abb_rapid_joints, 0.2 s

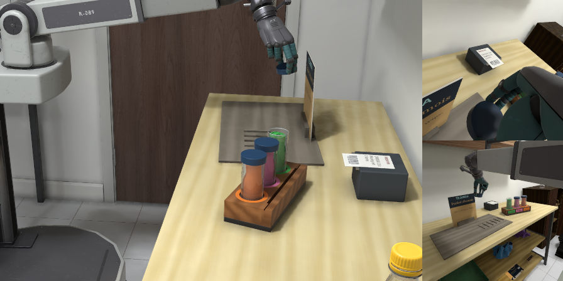R joints 6 100 190 -28 -74 70, 799 -151 227, 21 10 -97, 34 -94 -2, 49, tips 15 12 123, 24 76 123, 6 76 123, -8 28 64, -17 31 57. Torso joints 609. Base. Camera 605 -1795 668, 0 93 -38, 100 1 2
MoveAbsJ [6.2,99.6,189.9,-27.5,-73.6,70.1], vmax, fine, tool0;
g_MoveTo 48.6;
Set_thumb [15.0,12.5,122.6];
Set_index [24.0,75.6,123.0];
Set_middle [6.0,76.4,122.8];
Set_ring [-7.6,28.3,64.4];
Set_little [-16.8,30.9,56.7];
Set_torso [608.8];
Set_base [0.0,0.0,0.0];

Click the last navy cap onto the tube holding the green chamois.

MoveAbsJ [13.3,100.2,176.5,-20.9,-66.8,59.7], vmax, fine, tool0;
g_MoveTo 33.9;
Set_thumb [15.7,30.4,119.3];
Set_index [22.9,66.1,121.9];
Set_middle [5.6,65.8,120.4];
Set_ring [-7.8,28.4,62.7];
Set_little [-16.3,30.9,57.5];
Set_base [-0.1,0.0,0.0];
